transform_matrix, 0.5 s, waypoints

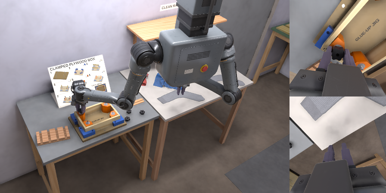R 230 -180 167, 0 0 -100, -23 -97 0, 22. L 338 522 111, 0 0 -100, -77 -64 0, 33. Base. Camera -1047 788 1420, 68 -36 -64, -41 -91 8
right matrix: 0.974 -0.227 0.004 0.230 -0.227 -0.974 0.001 -0.180 0.004 -0.002 -1.000 0.167; gripper: 0.022
left matrix: 0.635 -0.772 -0.002 0.338 -0.772 -0.635 -0.002 0.522 0.000 0.002 -1.000 0.111; gripper: 0.033
base: 0.000 0.000 0.000

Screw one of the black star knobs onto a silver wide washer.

right matrix: 0.974 -0.227 0.004 0.231 -0.227 -0.974 0.000 -0.180 0.004 -0.001 -1.000 0.167
left matrix: -0.496 -0.868 -0.002 0.338 -0.868 0.496 0.001 0.522 0.000 0.002 -1.000 0.109; gripper: 0.000
